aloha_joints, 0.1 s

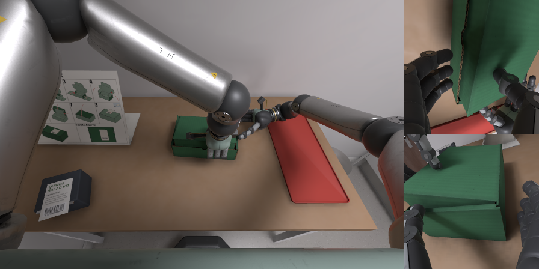R joints 72 38 -100 55 -32 78 136, 589 -142 873, -21 96 -17, 96 16 -24, 126, tips 0 -75 145, 23 73 146, 0 73 146, -23 73 147. L joints 118 -3 -117 111 -62 -4 22, 477 -52 907, 37 0 -93, 93 0 37, 54, tips 0 39 145, 23 -33 146, 0 -33 146, -23 -33 146. Torso joints 687. Base. Head 0 52. Camera 130 -2 1406, 61 0 -79, 0 -100 0
[2.053, -0.059, -2.039, 1.940, -1.089, -0.070, 0.384, 0.43, 0.000, 0.039, 0.145, 0.023, -0.033, 0.146, 0.000, -0.033, 0.146, -0.023, -0.033, 0.146, 1.252, 0.670, -1.750, 0.967, -0.567, 1.366, 2.373, 1.00, 0.000, -0.075, 0.145, 0.023, 0.073, 0.146, 0.000, 0.073, 0.146, -0.023, 0.073, 0.147, 0.687, 0.000, 0.000, 0.000, -0.003, 0.909]

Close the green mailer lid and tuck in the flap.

[2.019, -0.024, -2.030, 1.858, -1.068, 0.079, 0.278, 0.42, 0.000, 0.037, 0.144, 0.023, -0.034, 0.146, 0.000, -0.034, 0.146, -0.023, -0.034, 0.146, 1.253, 0.671, -1.750, 0.967, -0.567, 1.366, 2.373, 1.00, 0.000, -0.075, 0.145, 0.023, 0.073, 0.146, 0.000, 0.073, 0.146, -0.023, 0.073, 0.147, 0.686, 0.000, 0.000, 0.000, -0.003, 0.909]
